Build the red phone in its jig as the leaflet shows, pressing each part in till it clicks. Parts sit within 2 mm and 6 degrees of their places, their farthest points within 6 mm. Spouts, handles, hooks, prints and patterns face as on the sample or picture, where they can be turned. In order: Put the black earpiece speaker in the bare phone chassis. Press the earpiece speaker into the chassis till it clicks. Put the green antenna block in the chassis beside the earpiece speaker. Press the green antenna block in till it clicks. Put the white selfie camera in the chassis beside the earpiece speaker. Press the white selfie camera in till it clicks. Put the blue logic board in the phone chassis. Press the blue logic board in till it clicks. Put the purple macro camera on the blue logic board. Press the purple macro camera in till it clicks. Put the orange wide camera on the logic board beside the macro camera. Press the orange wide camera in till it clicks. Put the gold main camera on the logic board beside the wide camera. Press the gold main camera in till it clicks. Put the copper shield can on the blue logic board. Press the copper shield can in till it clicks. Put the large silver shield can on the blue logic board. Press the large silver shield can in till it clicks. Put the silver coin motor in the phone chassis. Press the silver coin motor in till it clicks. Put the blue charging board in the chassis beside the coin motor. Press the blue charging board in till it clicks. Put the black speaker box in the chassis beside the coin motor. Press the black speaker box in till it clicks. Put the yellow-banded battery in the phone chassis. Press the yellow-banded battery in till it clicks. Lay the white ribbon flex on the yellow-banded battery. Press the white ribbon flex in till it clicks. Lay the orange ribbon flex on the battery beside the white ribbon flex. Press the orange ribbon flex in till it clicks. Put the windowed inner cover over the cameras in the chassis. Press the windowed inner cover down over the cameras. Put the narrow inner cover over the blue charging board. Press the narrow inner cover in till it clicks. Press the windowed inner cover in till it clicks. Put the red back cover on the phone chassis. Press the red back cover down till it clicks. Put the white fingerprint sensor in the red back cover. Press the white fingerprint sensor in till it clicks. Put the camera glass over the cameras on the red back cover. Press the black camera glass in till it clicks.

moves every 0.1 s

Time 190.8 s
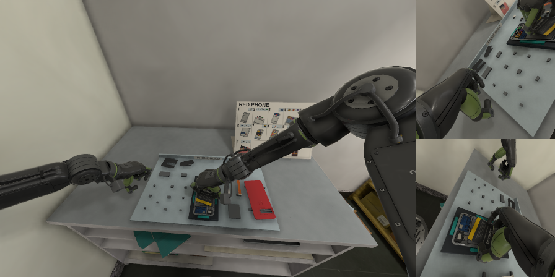C537 R499629327499600500404499529035t515513611i515581611m506545563r490543556l478541551e568523303 L434623331500600500452500412019t517476606i517430607m506457574r490460566l479461559e372555255

R497500500500486500500e488498501
R499501499500486500500
R500501499500487500500e496504502
R500499499500490500500
